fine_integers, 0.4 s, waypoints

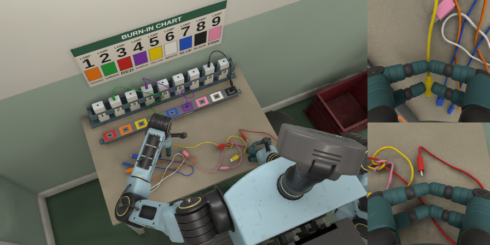R 311 -139 811, 73 6 -68, 9 -100 0, 0, tips 19 -5 108, 19 6 109, -19 5 108, -19 -6 107. L 442 210 843, 0 -1 -100, -93 38 0, 0, tips 19 6 108, 19 -6 108, -19 -11 108, -19 11 108. Base. Camera -32 303 2125, 39 -14 -91, -37 -93 -1
31086,-13912,81056,-28488,-1332,-12378,0,1858,-482,10842,1857,604,10866,-1857,547,10752,-1857,-562,10737,44166,21033,84285,17471,-26042,53,0,1857,562,10825,1857,-650,10787,-1857,-1135,10755,-1857,1074,10770,0,0,0

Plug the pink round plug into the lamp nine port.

30916,-13988,80581,-28486,-1325,-12407,0,1859,6,10486,1857,-128,10305,-1857,-159,10287,-1857,167,10314,44057,21688,84336,18030,-25734,-34,0,1857,168,10532,1857,43,10326,-1857,-483,10388,-1857,453,10380,-1,-1,1
